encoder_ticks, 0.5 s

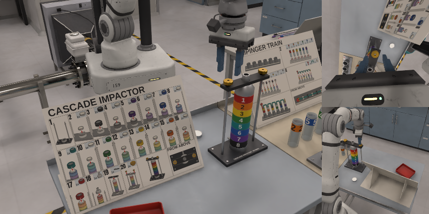R joints -24 25 92 0 62 79, 566 225 316, 1 1 -100, -82 -58 -1, 42. Torso joints 543. Base. Camera 1305 -193 683, -83 24 -51, 30 95 -3
1776,2338,3097,2050,2751,2944,42,543,0,0,2048

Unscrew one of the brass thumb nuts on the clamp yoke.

1776,2352,3115,2052,2718,3673,42,542,0,0,2048
